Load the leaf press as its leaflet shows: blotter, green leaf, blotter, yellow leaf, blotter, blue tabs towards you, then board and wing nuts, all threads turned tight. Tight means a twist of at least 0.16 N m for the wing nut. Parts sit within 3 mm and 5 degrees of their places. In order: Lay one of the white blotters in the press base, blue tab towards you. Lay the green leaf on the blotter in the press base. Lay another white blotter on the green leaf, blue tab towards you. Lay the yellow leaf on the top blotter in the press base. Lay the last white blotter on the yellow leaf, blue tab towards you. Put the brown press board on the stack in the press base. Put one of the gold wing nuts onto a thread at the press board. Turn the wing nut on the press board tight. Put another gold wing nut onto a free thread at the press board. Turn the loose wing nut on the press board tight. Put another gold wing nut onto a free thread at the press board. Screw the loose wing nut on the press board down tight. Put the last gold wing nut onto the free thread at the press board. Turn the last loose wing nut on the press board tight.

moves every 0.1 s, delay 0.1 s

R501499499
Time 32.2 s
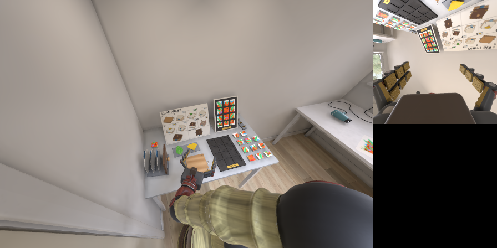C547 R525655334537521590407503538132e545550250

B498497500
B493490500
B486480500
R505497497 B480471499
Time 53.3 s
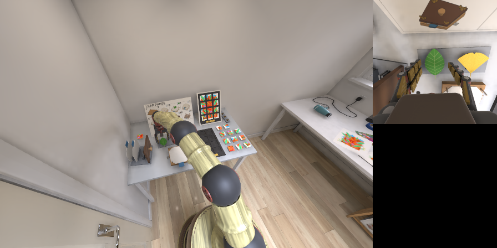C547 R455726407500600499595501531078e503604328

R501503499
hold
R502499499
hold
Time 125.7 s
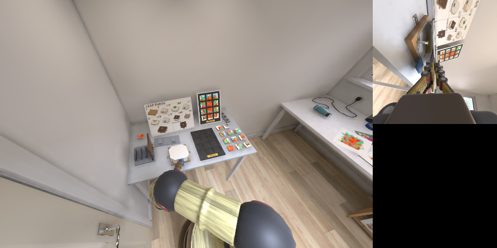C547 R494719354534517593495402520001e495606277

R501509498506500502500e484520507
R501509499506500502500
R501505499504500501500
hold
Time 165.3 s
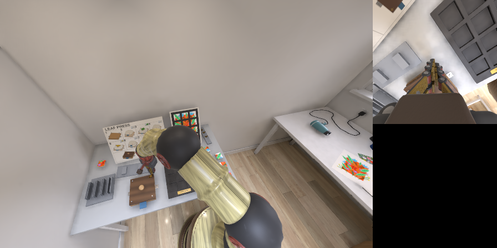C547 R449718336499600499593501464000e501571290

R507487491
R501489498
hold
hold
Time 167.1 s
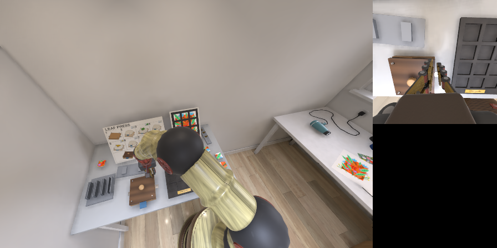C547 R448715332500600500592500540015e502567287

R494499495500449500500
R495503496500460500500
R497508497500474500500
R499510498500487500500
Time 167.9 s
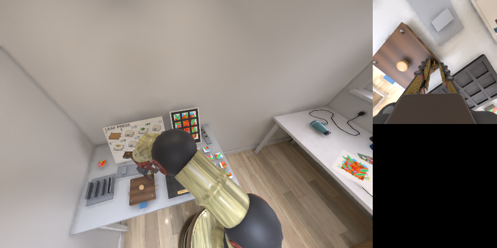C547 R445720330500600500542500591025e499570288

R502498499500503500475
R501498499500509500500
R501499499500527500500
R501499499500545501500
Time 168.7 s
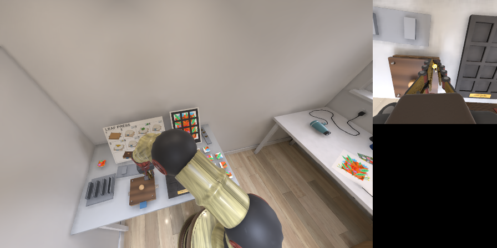C547 R445720330500600500597500525011e499570288

R502497499499557501500
R501497500499555501500
R501497500500545501500
R501497500500535500500
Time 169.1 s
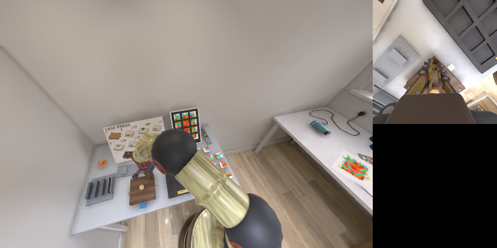C547 R445720330500600500585500447010e499570288

R502497500500530500500
R502497500500528501500
R502497500501528501500
R502497500501528500500
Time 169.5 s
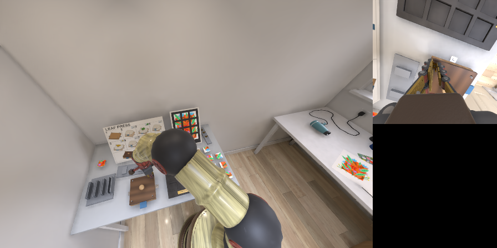C547 R445720330500600500554500416010e499570288

R502497500500528500500
R502497500500529501500
R502497500501529500500
R502497500501528500500
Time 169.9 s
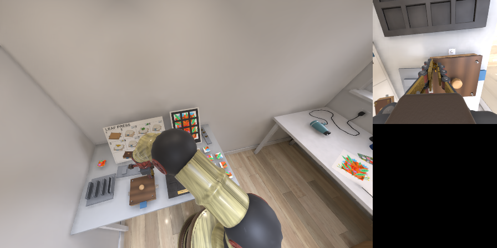C547 R445720330500600500515500401010e499570288

R502497500500528500500
R502497500500529500500
R502497500501528500500
R502497500501526500500
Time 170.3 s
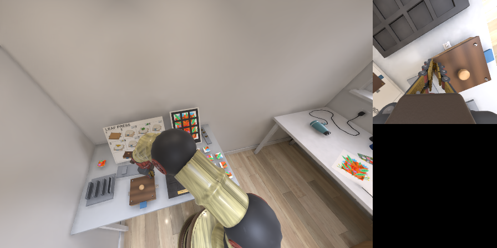C547 R445720330500600500474500403010e499570288

R502497500501517500500
R501498499500495500500
hold
hold
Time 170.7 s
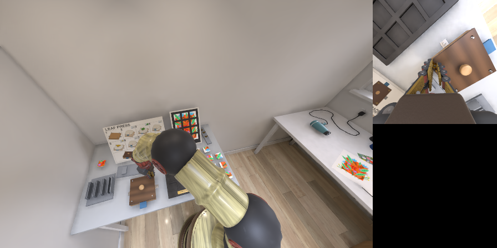C547 R445720330500600499466499406011e499570288

hold
hold
R501498499501500500513
R501498499501501500500
hold
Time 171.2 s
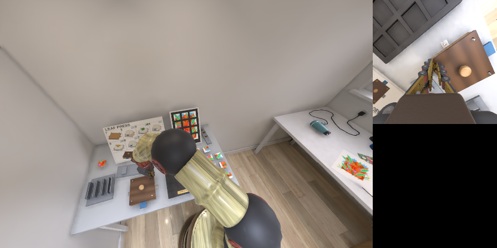C547 R445720330500600499467499406011e498571288

R501497499
R501495499
R503493500
R511487506501502500500
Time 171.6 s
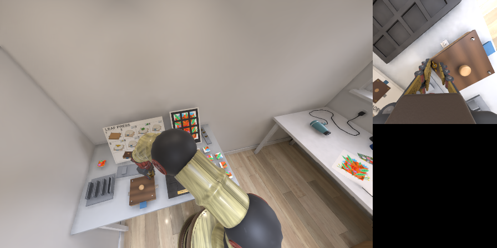C547 R445719330500600500466500406024e499570288

R521482514501505500500
R534478523501508500500
R545478530500510500500
R552480535500510500500
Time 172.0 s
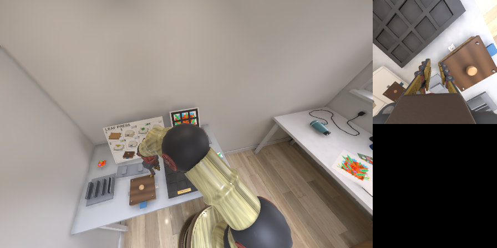C547 R455712337500600501458501409024e505566288

R556483536500508499500
R558485535501502499500
R559487534501496499500
R560490534501493499500
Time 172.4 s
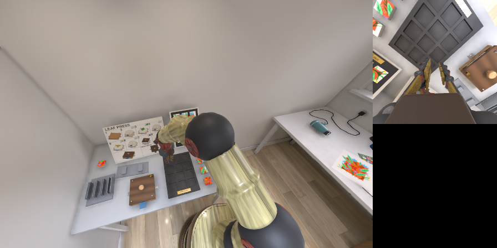C547 R478706352499600501452500412024e518561292

R560492534501491498500
R560495534501490498500
R560497534500489499500
R560500535500489499500
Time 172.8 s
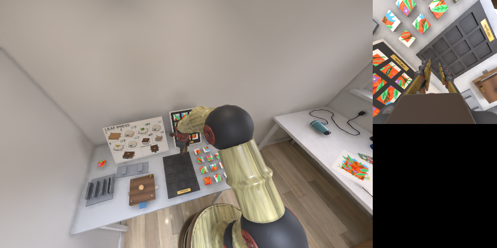C547 R502703367499600501464500407024e529559297

R560502536501488498500
R559505536501487498500
R557507538501487498500
R554510541501486499500
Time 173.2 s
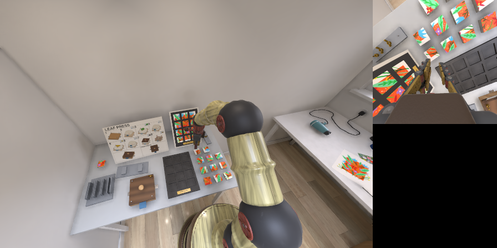C547 R526705382499600500480500402024e539563305

R550513545501485499500
R543516549501483498500
R535518552501482498500
R522519552501481499500
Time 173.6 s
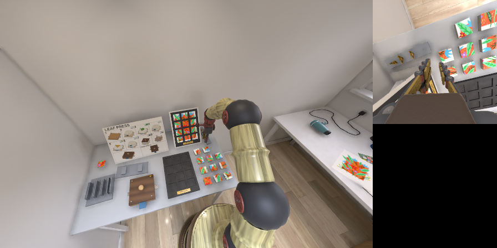C547 R545711401500600500503500400024e547572319

R511518548501481499500
R503514535502485499500
R499508521502490499500
R498502510
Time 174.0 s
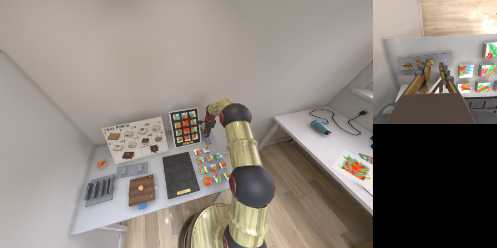C547 R550719418500600500526500403024e550586332

R499499502501498500500
hold
hold
hold
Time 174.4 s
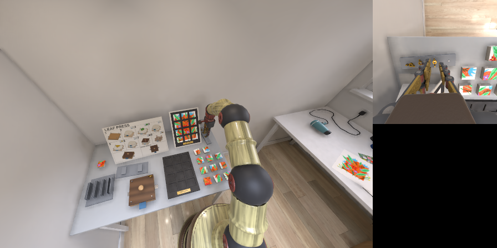C547 R549719420500600501529500404024e550588334

hold
R500499500
R500500500
hold
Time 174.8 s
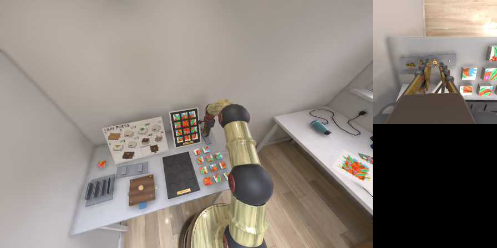C547 R549719420500600501529501404024e550588334

R500499499
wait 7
R501498498
hold
hold
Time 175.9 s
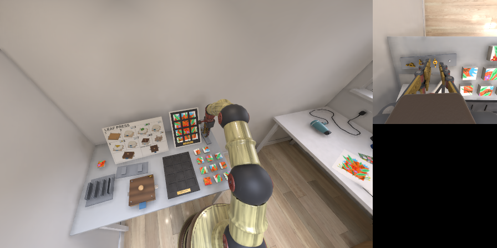C547 R549719420500600501529501404024e550588334

R501498499
hold
R501499499
R501503499500499500500
R501509499500498500500
R501515498500497500500
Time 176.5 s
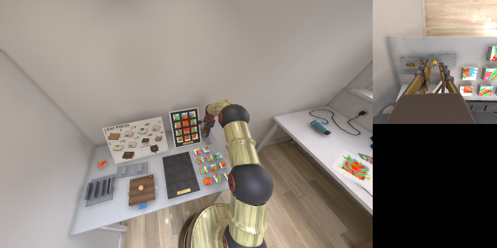C547 R549720420500600501530501404024e550589334

R501517498500497500500
R501513499
R501507499
R501502499
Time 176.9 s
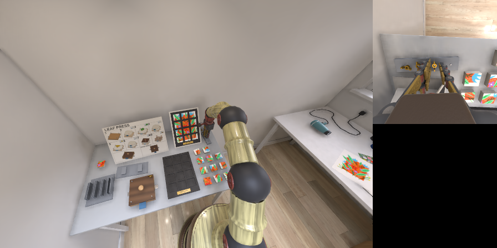C547 R549727420500600500533500406024e550593336

hold
R500498499
hold
hold
hold
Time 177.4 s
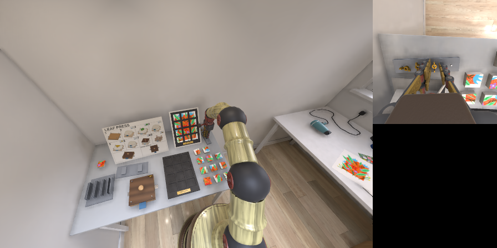C547 R549728420500600500533500406024e550593337

R501498499500500500476
hold
hold
hold
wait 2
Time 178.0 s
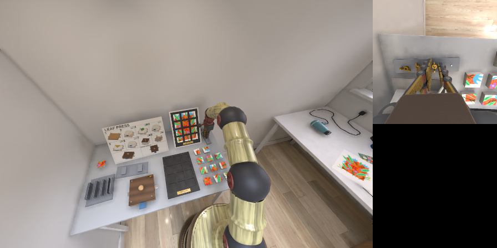C547 R549728420500600500533500406013e550593337

hold
hold
hold
hold
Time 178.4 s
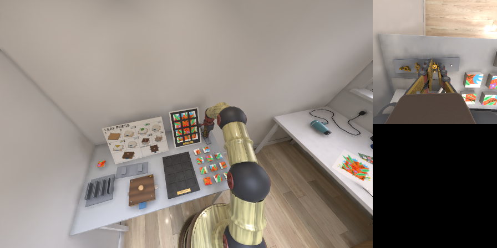C547 R549728420500600500533500406011e550593337

R501496499
R501493498
R502487493
R503479483
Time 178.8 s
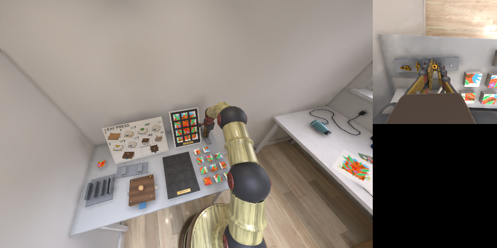C547 R550726420500600500533500406011e550593336

R502471469
R499466455
R491468445499496500500
R481471442499489500500
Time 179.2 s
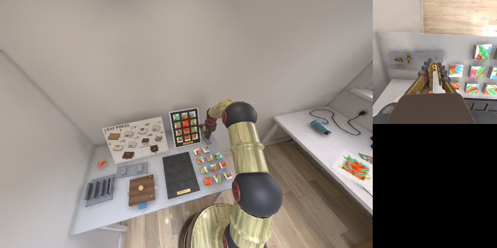C547 R549715405500600502533502406011e550580326

R472477442498479500500
R464481444498469499500
R459485446498460499500
R455488447498455500500
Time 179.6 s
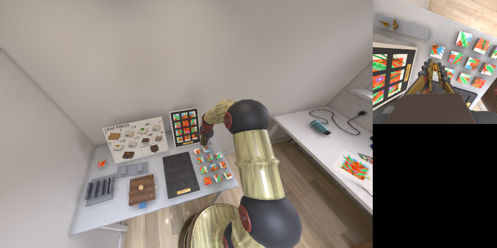C547 R537706382501600502564501423011e545564309

R453490448498452500500
R451493450498450500500
R449495452499448500500
R447497453499448500500
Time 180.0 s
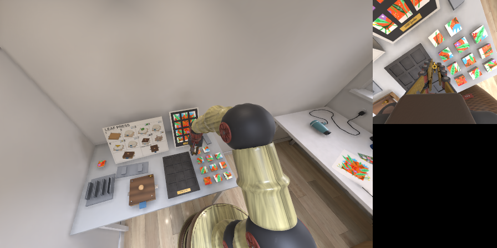C547 R517703362501600501598499483011e538557294

R447498453498447501500
R446499454498446501500
R445501456499446501500
R444502456499445500500
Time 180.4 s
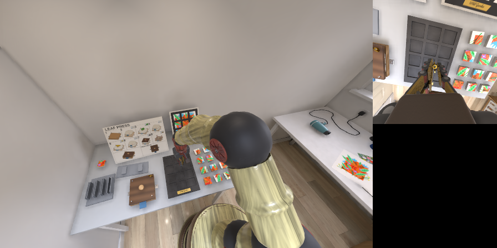C547 R495702343501600501583499556011e530554284

R444503456499445500500
R444504456499445501500
R444506457498445501500
R443507458498446501500
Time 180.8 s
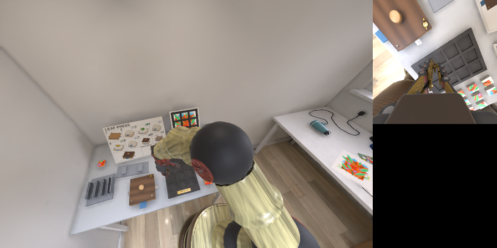C547 R472704326501600501518499598011e521554278

R443508458499449501500
R443509458499453501500
R444510458499460501500
R444512458499469501500
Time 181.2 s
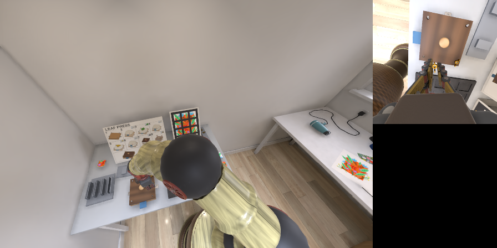C547 R448708309502600500449500586011e508558274

R447513460499478502500
R450513463499484502500
R460510470499489502500
R473507479500494501500
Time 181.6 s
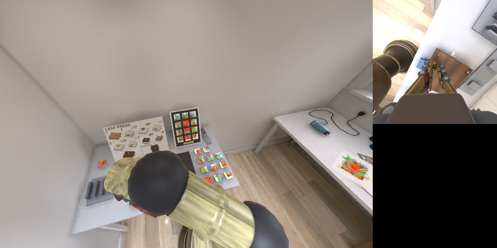C547 R427714294501600500426501567011e493565270

R486503488500497501500
R495500494
hold
hold
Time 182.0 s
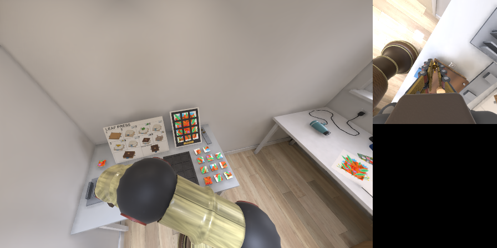C547 R421716290500600500423500564011e488568268

hold
hold
hold
hold
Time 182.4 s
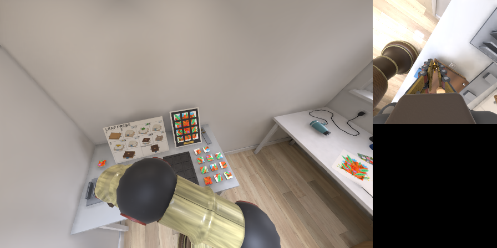C547 R421716290500600500423500564011e488568268

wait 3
R502499500
R502500502
R503500503
R503500503
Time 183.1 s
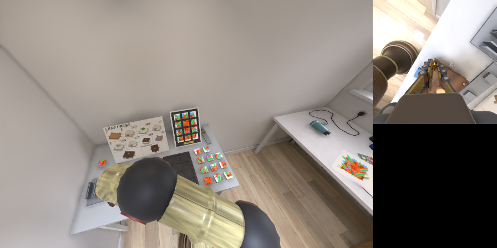C547 R421716291500600500423500564011e488569268

R503500503
R503500503
R502500504
R503500504
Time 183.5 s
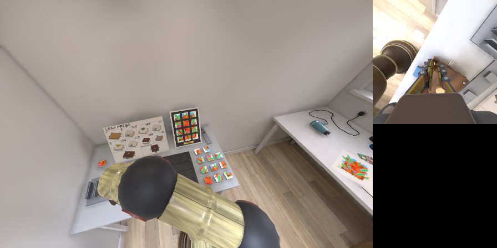C547 R422717292500600500423500564011e488569269

R502501503
R502502500
R501503499
R501504499
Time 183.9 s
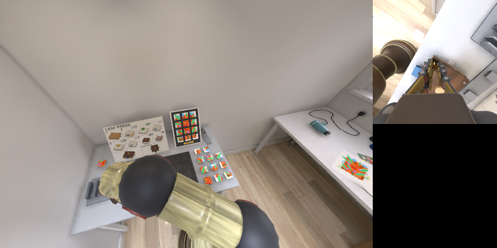C547 R423718293500600500423500564011e488570270

R501503499
R502501499
R502498499
hold
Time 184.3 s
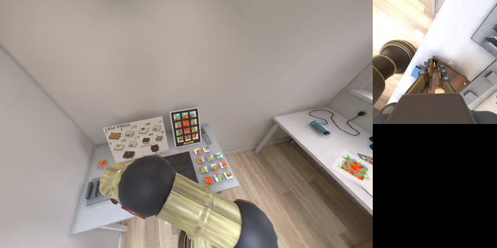C547 R422719293500600500423500564011e487570270

hold
hold
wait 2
R502499499500523500500
R502501499499546501500
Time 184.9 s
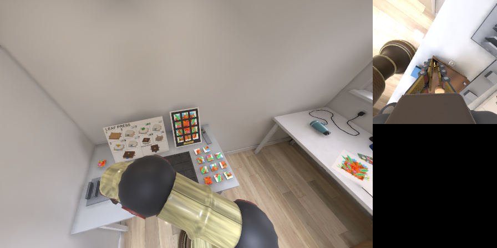C547 R423719293500600500423500564011e488570270

R502501499499556501500
R502501498499557500500
R502501498499557500500
R502501498499557500500
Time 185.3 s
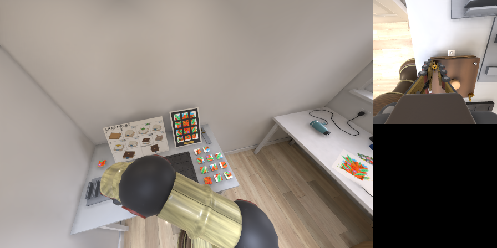C547 R422719294499600500486500599011e487570270

R502501498499557500500
R501501497499557500500
R501501497499557501500
R500501498499557501500
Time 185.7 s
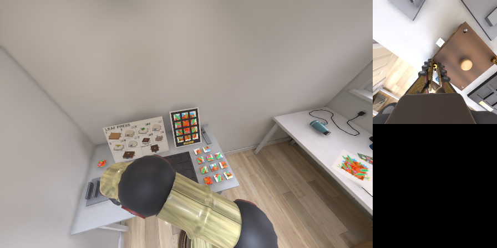C547 R422719293500600500564500577010e487570270

R500500498499557501500
R500500498499553501500
R500498498499534501500
R500496498
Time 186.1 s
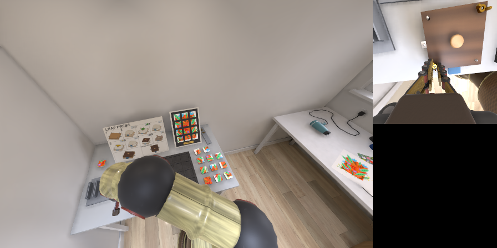C547 R423719293500600501600500507010e487570270

R500495498
hold
hold
R502498499500500500500
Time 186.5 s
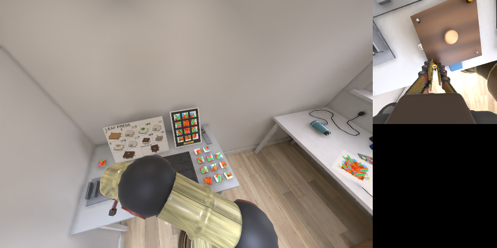C547 R423719293500600501600500496010e488570269

hold
hold
hold
R501498499
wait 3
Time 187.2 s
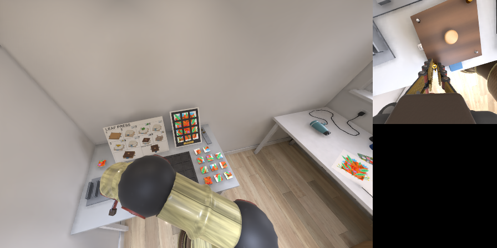C547 R423719293500600501600500496010e487570270

R501496499500500501510
R500495498499501501500
hold
R500493498
R500488498
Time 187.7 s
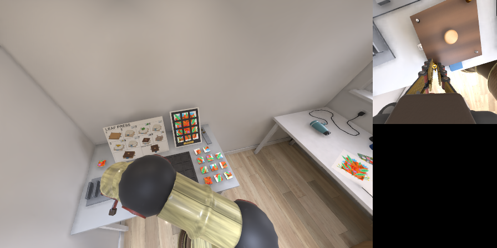C547 R423719293500600500600500495010e488570270

R500485497
R501487498
R501489499
R501493500
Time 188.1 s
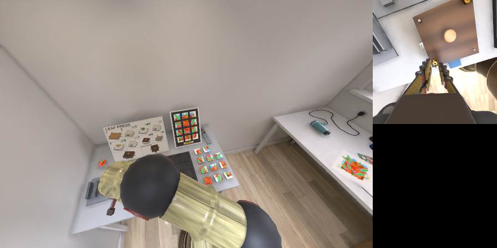C547 R423715293499600500600501495021e490567269

R501496500500499500500
hold
hold
R492501499500500500479
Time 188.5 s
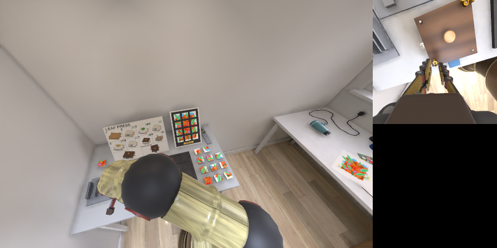C547 R423713293500600500600500496021e490567269

R484504500
R486507500
R494508500
R501506503
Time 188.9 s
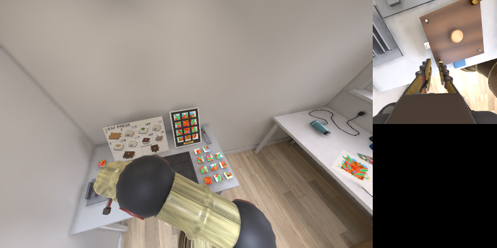C547 R418715293500600499600500496018e486570270

R504503508
R507500515
R512499519
R521499513
